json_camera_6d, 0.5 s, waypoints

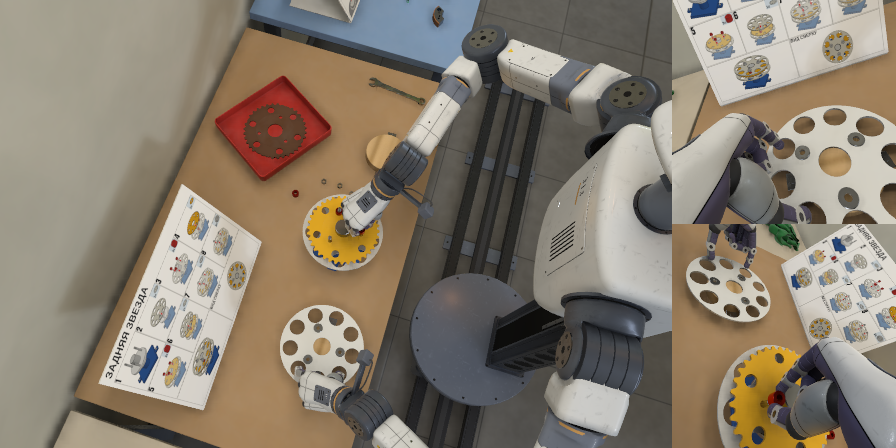R 58 12 1267, -4 35 94, -81 53 -23, 5, tips 15 32 124, 16 59 126, 7 44 66, -10 42 59, -21 41 54. L -38 334 1225, 0 1 100, 99 13 -1, 49, tips 15 -3 124, 15 -90 125, 6 -43 74, -10 -40 66, -22 -39 59. Base. Camera 1321, 4 -35 -94
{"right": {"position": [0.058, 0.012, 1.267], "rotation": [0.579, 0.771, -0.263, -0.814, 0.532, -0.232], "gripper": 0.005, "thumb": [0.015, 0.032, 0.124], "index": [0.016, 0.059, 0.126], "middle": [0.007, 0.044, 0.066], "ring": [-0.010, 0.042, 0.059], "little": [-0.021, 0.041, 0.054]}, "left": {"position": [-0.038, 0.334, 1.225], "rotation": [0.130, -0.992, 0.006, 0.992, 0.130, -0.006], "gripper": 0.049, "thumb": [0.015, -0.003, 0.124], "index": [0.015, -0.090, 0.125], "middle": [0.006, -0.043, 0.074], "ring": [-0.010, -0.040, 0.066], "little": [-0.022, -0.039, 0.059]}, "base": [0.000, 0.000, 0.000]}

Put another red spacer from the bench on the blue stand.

{"right": {"position": [0.059, 0.013, 1.271], "rotation": [0.579, 0.772, -0.263, -0.814, 0.532, -0.231], "gripper": 0.000, "thumb": [0.016, 0.039, 0.123], "index": [0.017, 0.053, 0.124], "middle": [0.007, 0.044, 0.066], "ring": [-0.010, 0.042, 0.059], "little": [-0.021, 0.041, 0.053]}, "left": {"position": [-0.039, 0.335, 1.225], "rotation": [0.129, -0.992, 0.006, 0.992, 0.129, -0.006], "gripper": 0.049, "thumb": [0.015, -0.003, 0.124], "index": [0.015, -0.091, 0.125], "middle": [0.006, -0.043, 0.074], "ring": [-0.010, -0.040, 0.066], "little": [-0.021, -0.039, 0.060]}, "base": [0.000, 0.000, 0.000]}
